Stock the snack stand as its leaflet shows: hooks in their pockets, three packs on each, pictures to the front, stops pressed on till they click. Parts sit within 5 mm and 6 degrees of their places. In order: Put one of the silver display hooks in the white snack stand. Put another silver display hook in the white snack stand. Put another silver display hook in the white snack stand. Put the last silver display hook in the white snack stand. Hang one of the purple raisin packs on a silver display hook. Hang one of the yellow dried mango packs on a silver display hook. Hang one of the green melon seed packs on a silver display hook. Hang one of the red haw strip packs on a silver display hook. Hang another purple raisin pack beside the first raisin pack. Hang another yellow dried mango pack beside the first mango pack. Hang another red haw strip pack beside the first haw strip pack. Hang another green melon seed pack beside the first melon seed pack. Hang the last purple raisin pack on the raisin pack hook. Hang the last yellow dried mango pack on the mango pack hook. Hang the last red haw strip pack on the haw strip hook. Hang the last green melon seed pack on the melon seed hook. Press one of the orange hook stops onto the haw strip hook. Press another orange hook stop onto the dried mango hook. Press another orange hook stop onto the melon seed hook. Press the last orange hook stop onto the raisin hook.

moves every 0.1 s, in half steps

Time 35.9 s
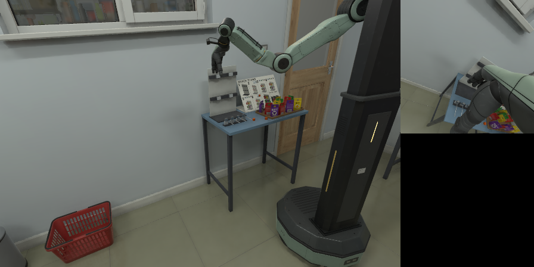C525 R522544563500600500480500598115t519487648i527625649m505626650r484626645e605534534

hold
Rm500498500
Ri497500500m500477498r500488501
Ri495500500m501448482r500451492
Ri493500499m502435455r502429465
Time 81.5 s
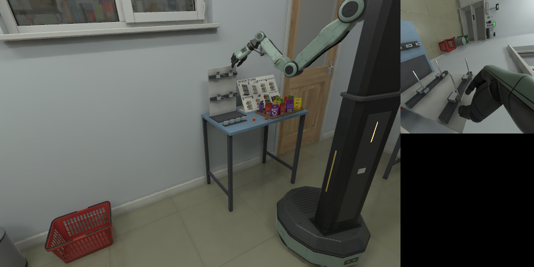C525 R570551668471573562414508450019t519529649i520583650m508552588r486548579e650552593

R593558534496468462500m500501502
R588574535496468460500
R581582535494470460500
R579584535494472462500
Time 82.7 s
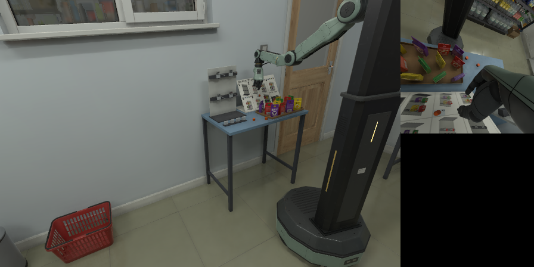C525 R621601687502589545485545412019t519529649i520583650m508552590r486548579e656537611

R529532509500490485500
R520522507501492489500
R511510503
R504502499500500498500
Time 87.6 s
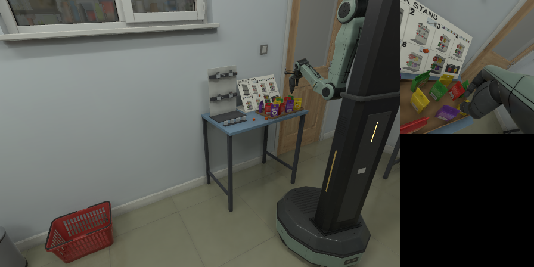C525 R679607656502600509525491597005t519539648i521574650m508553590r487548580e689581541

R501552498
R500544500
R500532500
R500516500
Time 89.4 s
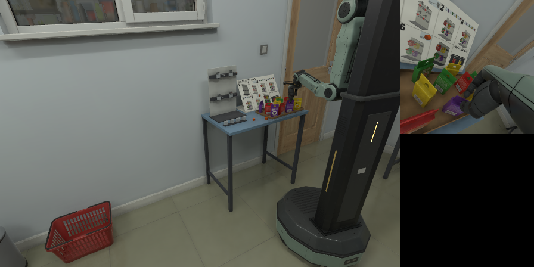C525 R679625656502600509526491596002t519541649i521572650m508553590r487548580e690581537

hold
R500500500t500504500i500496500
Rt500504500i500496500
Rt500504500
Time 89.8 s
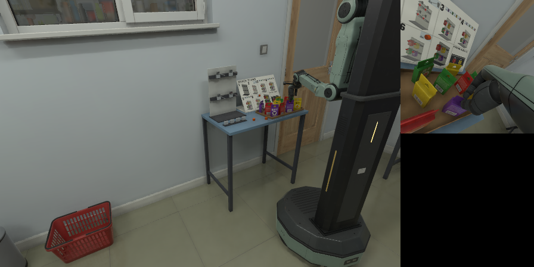C525 R679625656502600509526491596000t519546649i522567650m508553590r487548580e690581537

Rt500504500i501496500
Rt500504500i501496500
Rt500500499i500499500
Rt500503498i500496498m500500499r500500499
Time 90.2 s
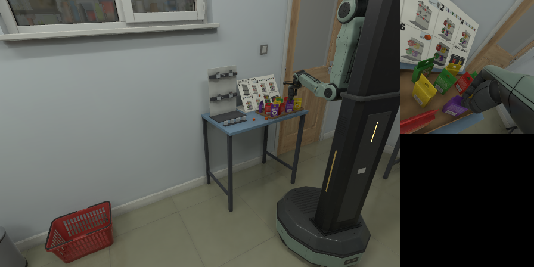C525 R679625656502600509526491596000t519547649i522566651m508553590r487548580e690581537

R500498500t501507497i501493497m500499496r500500496
R500480500
R500456500i501495498m500500496r500500496
R496434499500494500500m500500496r500500497
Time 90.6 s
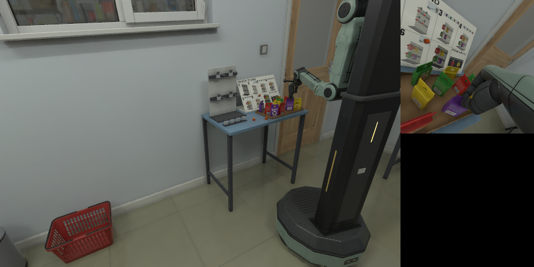C525 R679618656501600509525491596000t520548648i522565650m508552585r487548575e690581537

R489418499500482500500m500500496r500500497
R474408496500464498500i501494498m500500496r500500497
R461406493500448498500m500500496r500501497
R450422490498440500500
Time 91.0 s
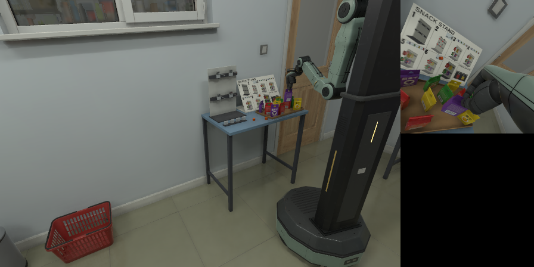C525 R673598655500600510495490599000t520549648i522565650m508552580r487549572e690581542

R439444489498438500500m500500496r500501497
R429464489500438500500
R420478487500438500500m500501497r500501497
R415486485499436502500
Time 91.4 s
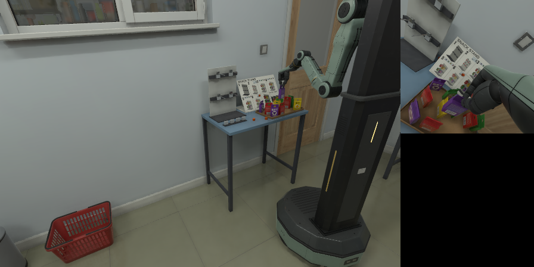C525 R656591652497600509450491586000t520549648i522565650m508553577r487550569e689580549

R412492486499436502500
R412496486498438500500m500501499r500502499
R410498486498438500500
R408502487499436502500
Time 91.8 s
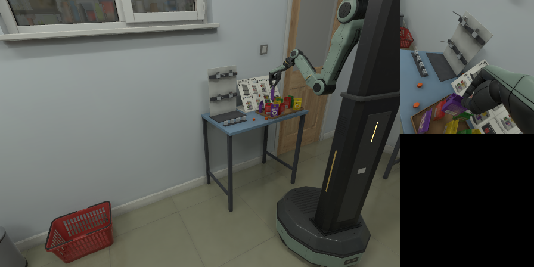C525 R636590649494600506416492553000t520549648i522565650m508554575r487552567e685578559

R408510487499436502500
R408524487499438502500
R410540486499438502500
R414556487499440502500
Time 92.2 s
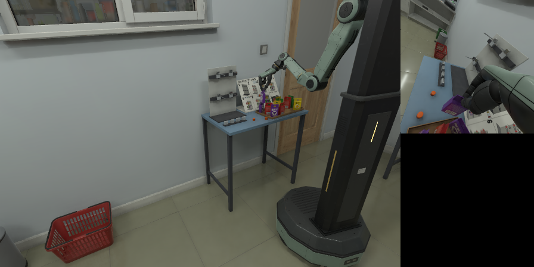C525 R616597645492600501401492508000t520549648i522565650m508554575r487552567e679574570

R420566487496444501500
R437572489496456501500
R454572491499468502500
R476568494500482502500
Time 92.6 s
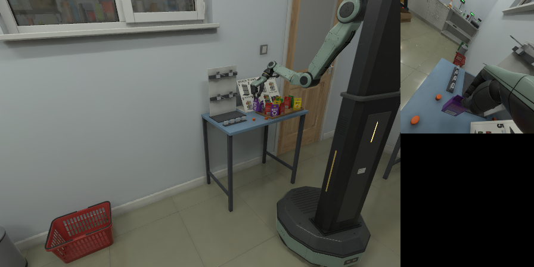C525 R604613643493600497403492478000t520549648i522565650m508554575r487552567e672569579

R493562498500494502500
R500552498
R500542498
R500532500
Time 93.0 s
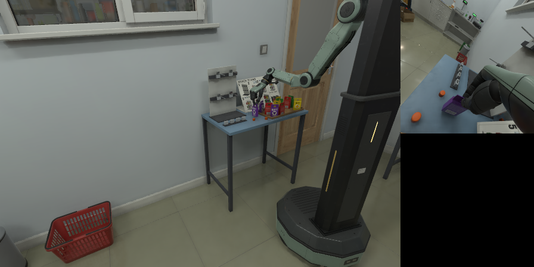C525 R604624643492600497403491477000t520549648i522565650m508554575r487552567e671569579

R500522500
R500510500
hold
hold
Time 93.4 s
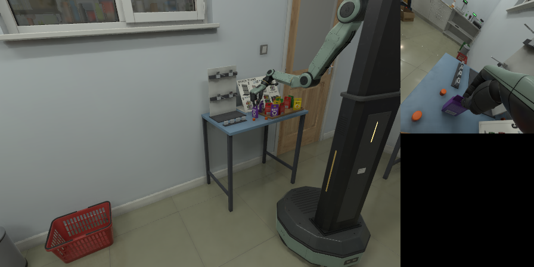C525 R604626643492600497403491477000t520549648i522565650m508554575r487552567e671569578

hold
Rt501504499i500495499
R500498500t500501500i500498500
R500496500t500499500i500501500
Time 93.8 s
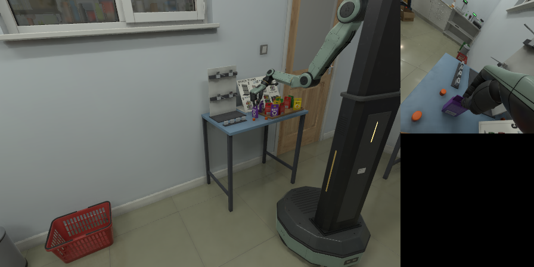C525 R604625643492600497403491477000t519548648i522565650m508554575r487552567e671569578

R500494500
R500486500i500501499
R500474500t500499500i500501500
R498464500501504498500t500497500i499504500
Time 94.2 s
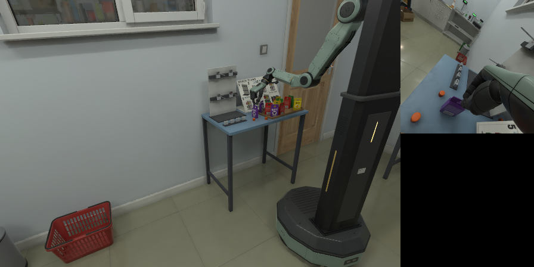C525 R603621643492600497403492477000t519547648i522567650m508554575r487552567e671569578

R498460499505512495500t500492500i499508500m500499506r500498505
R495468497510524491500t500488500i498511500m500499505r500496508
R493480498515536488500t500486500i498512500m500499509r500497509
R491494498520546482500t500487501i498513501m500500505r500499507
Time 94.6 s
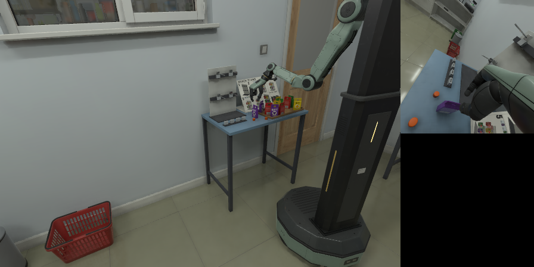C525 R603615643501600507400501499013t519534648i520579650m508553583r487548576e672572572

R491504496522552482500t500487500i499512500m500501505r500500505
R491508496524552481500t500488500i499512500m500500503
R493510498525550483500t500488500i500511500m500500503
R493514498525550483500t500488500i500511500
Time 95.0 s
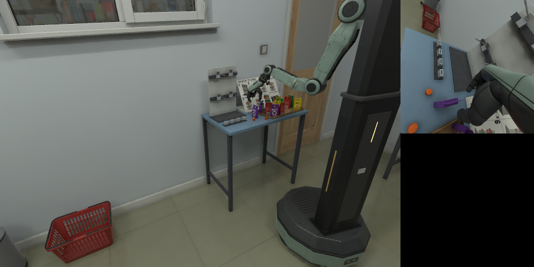C525 R602617643520596520409511539035t519519648i519594650m508553587r487548579e672576560

R495516497525548483500m500500503
R495514497525548485500
R495514497525548485500
R497516497525546485500
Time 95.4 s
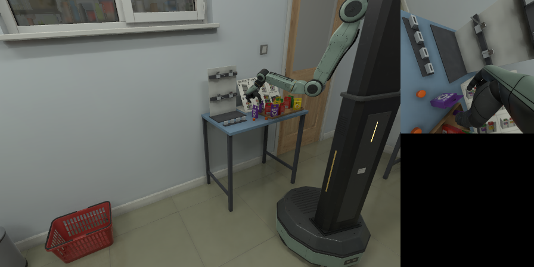C525 R602620643539588526431510572044t519513648i520599650m508553590r487548579e669577555

R497514497523542486500
R497512497520536489500
R500512498518530489500
R501508498514524492500
